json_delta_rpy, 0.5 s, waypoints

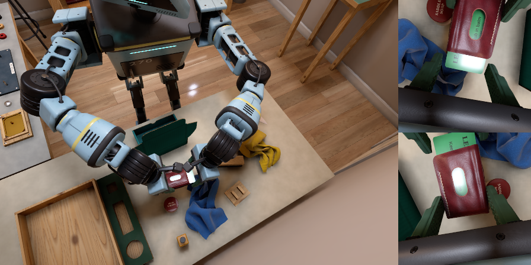R 619 -67 978, 1 35 -94, 100 0 1, 62. L 622 18 976, -1 -37 -93, -100 0 1, 64. Base. Camera 836 -85 1738, -42 20 -89, 30 95 7

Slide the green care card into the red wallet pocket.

{"right": {"position": {"x": 0.0, "y": -0.2, "z": 0.1}, "grip": 0.47}, "left": {"position": {"x": -0.1, "y": 17.5, "z": 0.1}, "rotation": {"roll": 0.4, "pitch": 0.2, "yaw": 0.0}}}
